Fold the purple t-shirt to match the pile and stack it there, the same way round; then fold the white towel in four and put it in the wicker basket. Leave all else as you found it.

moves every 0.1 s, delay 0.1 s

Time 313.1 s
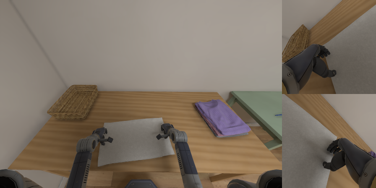C542 R546681337500600504489496599046t515515624i521576625m504576625r488576622l472579610e553637232 L435674324500600503513503401064t515493624i521414626m504414625r488412621l472411609e444634220 E500542

Rt500496500i500502500m500502500r500502500l501502500
Rt500494500i500505501m500505500r500504500l501505500
Rr500504500l500504500
hold
Rt500497500i500502500m500502500r500503500l500502500
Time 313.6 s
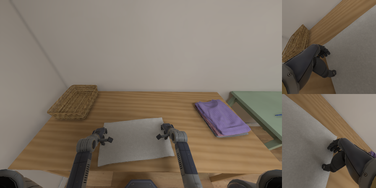C542 R546681337500600504489496599061t515507624i521583626m504583625r488583622l473586610e553637232 L435674324500600503513503401064t515493624i521414626m504414625r488412621l472411609e444634220 E500542

R501497500500499500500t500496500i500504500m500504500r500504500l500504499
R501494500500498500500i500503500m500503500r500503500
R501491501500498500500t500497500i500504500m500504500r500503500l500503499
R500488501t500501500
R500490501t500502500
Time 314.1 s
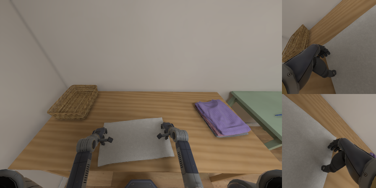C542 R547678337500600503487497599071t515502624i522588626m504588625r488588622l472590608e553637233 L435674324500600503513503401064t515493624i521414626m504414625r488412621l472411609e444634220 E500542

hold
hold
R500501499 L500503499t500501500i500499500m500499500l500499500
R499503498 L500507498t500502500m500498500r500499500
R498505497 L500510497i500499500l500499500
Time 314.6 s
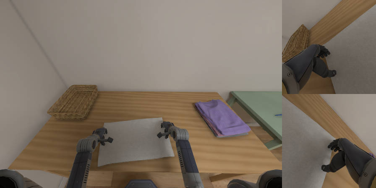C542 R547677337500600503487497599070t515504624i522589626m504589625r488589622l472591608e553637233 L435675324499600503513503401065t515493624i521413626m504413625r488412621l472410609e444634220 E500542

R498506497 L499511498501500500500i500498500r500498500l500498499
R499506497 L499510498t500501500r500499500
R499505498 L500508499i500499500
Ll500501500
L500501499l500500501
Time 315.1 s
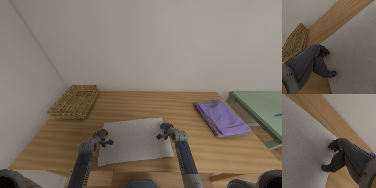C542 R546680337500600503487497599070t515504624i522589626m504589625r488589622l472591608e553637232 L435680323500600504513504401068t515495624i521411626m504412625r487411621l472409608e443633218 E500542

hold
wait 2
R500501499 L500500499
R500502499 L500501499
R500503499 L500502499
R500503499
